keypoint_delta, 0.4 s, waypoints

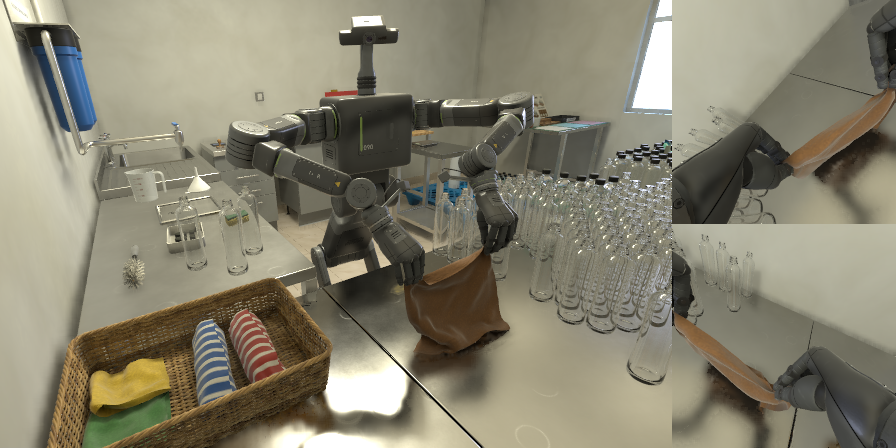R 164 427 713, 27 95 15, 49 0 -87, 0, tips 15 44 125, 22 52 126, 2 48 126, -12 47 121, -28 49 110. L 360 406 796, 0 100 0, -23 0 97, 0, tips 16 -45 124, 22 -53 126, 7 -49 127, -13 -47 121, -28 -49 110. Base. Camera 604, -2 38 93, 100 4 0

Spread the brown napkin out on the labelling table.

R484537541496500508500501500t504534484i497478490m503491495r500500500l500500500 L484538541499500506499501506t503471485i497521490m497510494r500500500l500500500 B500500500
